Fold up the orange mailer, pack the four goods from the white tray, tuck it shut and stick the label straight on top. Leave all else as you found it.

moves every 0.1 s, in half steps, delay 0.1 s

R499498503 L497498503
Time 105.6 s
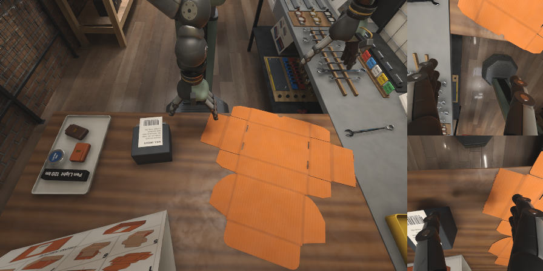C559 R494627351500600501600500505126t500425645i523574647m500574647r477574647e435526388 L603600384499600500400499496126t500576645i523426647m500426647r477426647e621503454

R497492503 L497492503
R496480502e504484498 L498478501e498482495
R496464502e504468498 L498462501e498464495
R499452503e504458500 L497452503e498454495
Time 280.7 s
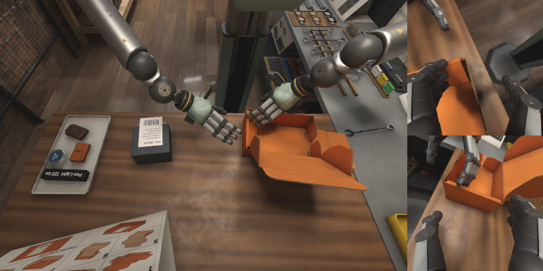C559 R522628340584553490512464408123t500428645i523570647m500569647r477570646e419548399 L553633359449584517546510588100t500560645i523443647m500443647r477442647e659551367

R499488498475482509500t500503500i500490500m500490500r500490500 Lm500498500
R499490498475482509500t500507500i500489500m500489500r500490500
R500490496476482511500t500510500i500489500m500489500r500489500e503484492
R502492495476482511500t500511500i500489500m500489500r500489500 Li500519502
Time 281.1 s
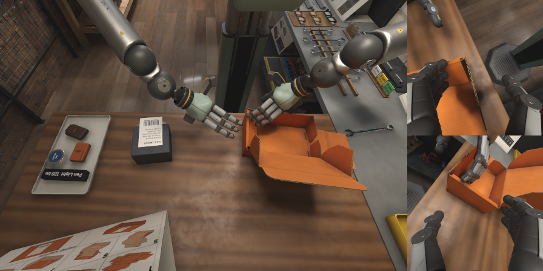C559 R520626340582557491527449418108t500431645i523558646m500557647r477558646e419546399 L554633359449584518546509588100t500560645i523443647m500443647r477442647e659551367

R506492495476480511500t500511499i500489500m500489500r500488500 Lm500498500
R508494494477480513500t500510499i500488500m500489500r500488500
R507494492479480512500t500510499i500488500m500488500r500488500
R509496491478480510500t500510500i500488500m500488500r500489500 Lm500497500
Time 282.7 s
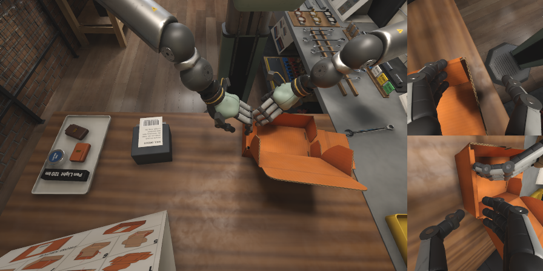C559 R531623333556583493582444488032t500472645i523522646m500522647r477521646e433534377 L554633359449584518546510588102t500560645i523442647m500441646r477442647e659551367

R530498498502500519500t500513496i500493498m500493498r500493498
R527508497502500519500t500499500i500501500m500501500r500501500 Lm500500501
R525520497502500519500t500498502m500503501 Lm500500501
R521532497503500521500 Li500517501
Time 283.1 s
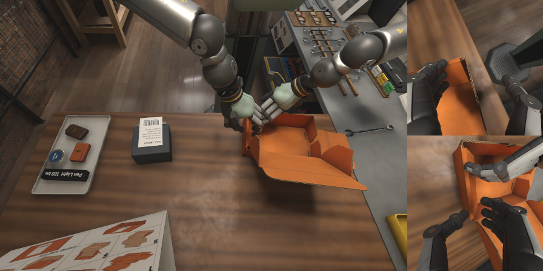C559 R537623332543590494589456488021t500480643i523518645m500519645r477518645e444530368 L554633359449584518546510588101t500560645i523442647m500441646r477442647e659551367

R517542499504500523500e568496456 Lm500501500
R515542500503500521500
R511536500502500514500
R506528499502500510500
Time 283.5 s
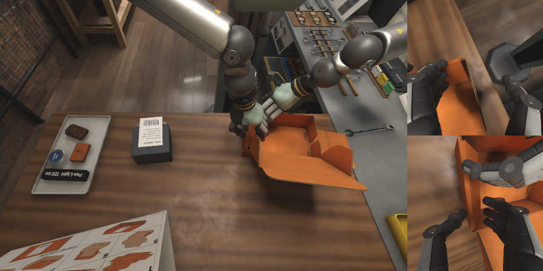C559 R540631331531595496594469487029t500476645i523522646m500523647r477523646e457530359 L554633359449584517546510588101t500560645i523443647m500441647r477442647e659551367

R503520501501500506500
R502510504 Li500516502
Lm500501500
R503500501
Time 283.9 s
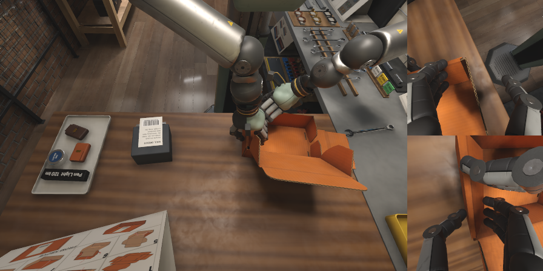C559 R540636331524597497596476487029t500475645i523522646m500523647r477523646e461531357 L554633359449584518546509588101t500560645i523443647m500441647r477442647e659551367

R502500499
Li500516502m500502500
L511520506
R502504499 L511516506i500515502
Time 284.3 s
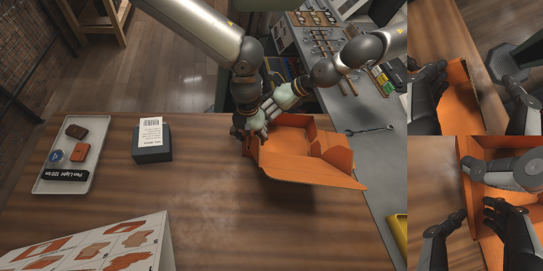C559 R540636331524597497596475487029t500475645i523522646m500523647r477523646e461532357 L554633359449584518546509588101t500560645i523443647m500441646r477442647e659551367

R502510499 L509510505
R503512501499502503500 L507504506
R503510501 L503498507
R503510503502500504500 L504492509i500512501
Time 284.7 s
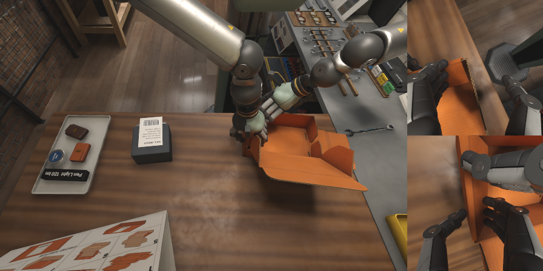C559 R541638331524597496596476487030t500475645i523522646m500523647r477523646e462533356 L554633359450584518545508589099t500560645i523445647m500443646r477442647e658551367

R502510504501500506500i500500501 L510484508m500499500
R502510504501500508500 L526474508i500503500
R503512503500500511500 L548464509499498498500i500495499
R503514503501500517500 L572458509496494502500i500489499e571470545
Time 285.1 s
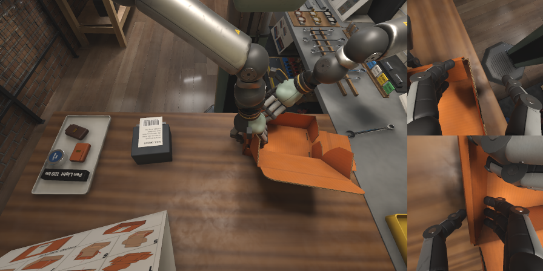C559 R541640331520598497597480487030t500475645i523524647m500523647r477523646e466533355 L557629360452585520545505589100t500560645i523455648m500443647r477442647e660548367

R505514502503500521500 L590456510493490503500i500488499e590470567
R505514502504500524500 L599456510489486505500e597476584
R505516502503500527500i500498499 L590462510489488505500e587478590
R503518501502500530500t500501499m500499500 L553478507495492502500i500498499e550490552
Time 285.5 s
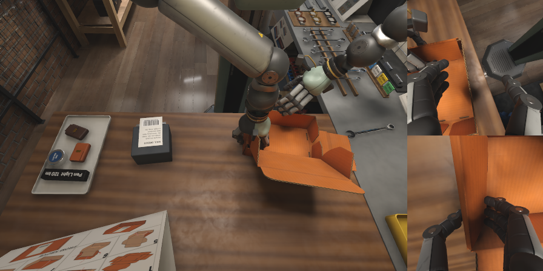C559 R542643331506600499599494486032t500474645i523524647m500524647r477523646e477532351 L575620362449585511538511592100t500560645i523444647m500442646r477442647e678542382

R500514500503500527500t500502499i500497499m500498500r500499501
R496510500503500516500t500503499
R494508501t500505499i500499500r500499500 L495500498
R493506503499500503500t500509498i500497500m500496499r500497499
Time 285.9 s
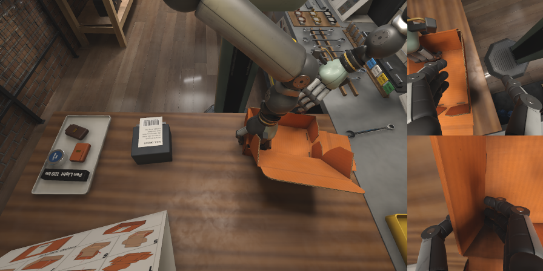C559 R543645331489599502598511486034t500472645i523524646m500524647r477524647e491533349 L582617363447585507535514593100t500560645i523442646m500442646r477442647e685541389

R495506502t500513497i500495499m500494499r500494498
R495506502t500515495i500492498m500492498r500492497 L500498500t500501500i500499500m500498500r500499500
R492504501t500524491i500487497m500487497r500487496 L511496482502498504500t500505500i500495500m500495500r500495500
R490504502t500531485i500483495m500483494r500484494 L521496460504496509500t500508500i500492500m500492500r500492500
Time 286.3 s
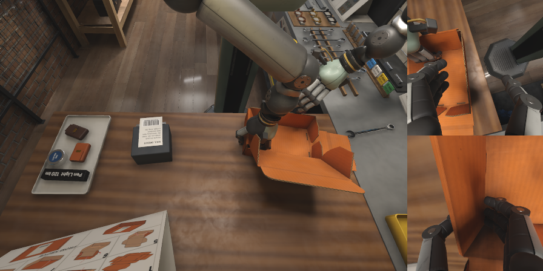C559 R543645331488599502598512486032t500474645i523524646m500523647r477523646e492533349 L582617362447585507535513593100t500560645i523442646m500442647r477442647e685541389

R488504503t500530486r500484495 L530494449508494512500t500509500i500489500m500490500r500490500
R488502503i500483495m500483495r500484495 L533494446508494512500t500511500i500489500m500489500r500489500
R488500503m500483495 L536494438508492514500t500511498i500489498m500489498r500489498
R490500502t500528488i500483495 L537494435509492516500t500510497i500490496m500489496r500490496
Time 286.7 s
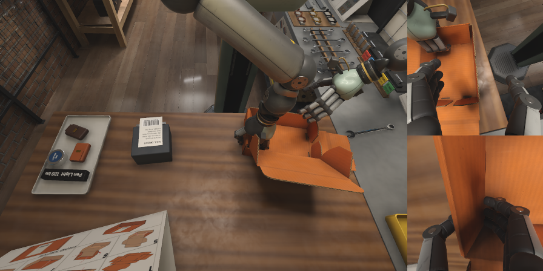C559 R541645331489599502598512486027t500477644i523523646m500522646r477521646e490533349 L589616352441580509530512595122t500570645i523430646m500430647r477430647e687542392

R492500501 L541498435509492516500t500513494i500490495m500489495r500490495e497504497
R493500503e506496499 L544504436510492517500t500514492i500489493m500488493r500489493e493504490
R495500502 L544512443511492519500t500514491i500488492m500488492r500488492
R496500502 L546524451513492523500t500513491i500488492m500488492r500488492
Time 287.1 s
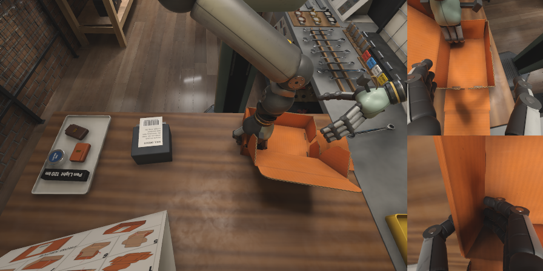C559 R540645331488599502598512486027t500478644i523523646m500522646r477521646e490532349 L598615337430571511523508597126t500583640i523418641m500417642r477418642e687543392

R496500502499500494500 L546538462513492525500t500513490i500487492m500488492r500487492
R495502502498500486500 L545546469512492526500t500512490i500487492m500488492r500487492
R495502502498500481500 L530548484510492522500t500509492
R495502502497500479500 L512550497508494518500
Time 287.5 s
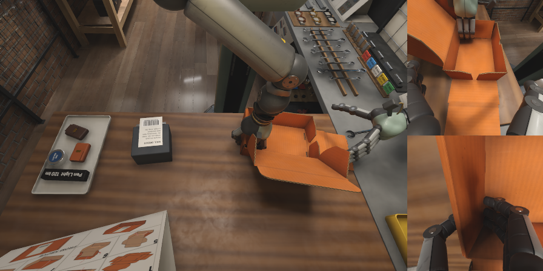C559 R539645331494600501599506486026t500478644i523523646m500522646r477521646e485532350 L609623328418556512517503599126t500597630i523402632m500403632r477402632e685549390

R495504502496500477500 L499546503505498515500
R495506504496500477500t500525489i500483494m500483494r500484494 L496540502503498512500m500499499
R497506503496498477500 L489534500501498508500
R499506503498498481500 L486528502501500506500
